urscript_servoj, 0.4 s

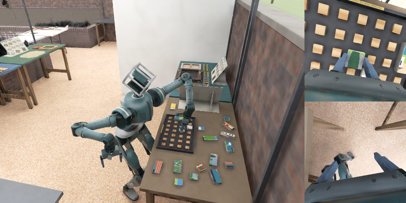R joints 90 122 -79 130 -82 99 -141, 198 -476 919, -1 1 -100, -50 -87 0, 110. L joints -47 139 37 118 127 -62 73, 351 194 878, -22 -10 -97, -42 91 0, 49. Torso joints 302. Base. Camera 1043 -1102 1983, -53 68 -50, 79 61 -1
servoj([1.5649, 2.1257, -1.3755, 2.2679, -1.4359, 1.7214, -2.4658]) # right
rq_move(0) # right
servoj([-0.8267, 2.4294, 0.6533, 2.0631, 2.2129, -1.0800, 1.2826]) # left
rq_move(142) # left
set_torso([0.302])
set_base([0.000, 0.000, 0.0000])

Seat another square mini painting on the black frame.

servoj([-0.8433, 2.4379, 0.6462, 2.0663, 2.1985, -1.0556, 1.2903]) # left
rq_move(160) # left
